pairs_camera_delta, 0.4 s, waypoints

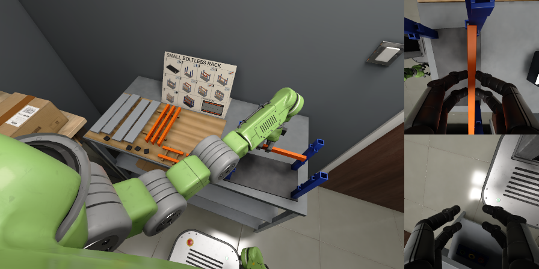R 250 660 891, 19 63 76, -98 9 17, 40, tips 18 -28 147, 18 28 147, -18 28 147, -18 -28 147. L 267 46 760, -1 59 81, 37 -75 55, 7, tips 18 11 146, 18 -12 146, -18 -11 146, -18 12 146. Base. Head 20 55. Camera 1625, 0 -57 -82

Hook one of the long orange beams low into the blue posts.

R: position x=+0 y=+0 z=+0 rotation rx=+0.0 ry=+0.1 rz=-0.1 grip=+1 thumb thumb_x=+0 thumb_y=+0 thumb_z=+1 index index_x=+0 index_y=+0 index_z=+0 middle middle_x=+0 middle_y=+0 middle_z=+0 ring ring_x=+0 ring_y=+0 ring_z=+0 | L: position x=-2 y=-7 z=+8 rotation rx=+0.3 ry=-0.8 rz=-1.6 grip=-7 thumb thumb_x=+0 thumb_y=-25 thumb_z=-14 index index_x=+0 index_y=+38 index_z=-25 middle middle_x=+0 middle_y=+36 middle_z=-23 ring ring_x=+0 ring_y=-36 ring_z=-23 | base forward=+0 left=+0 turn_left=+0.0
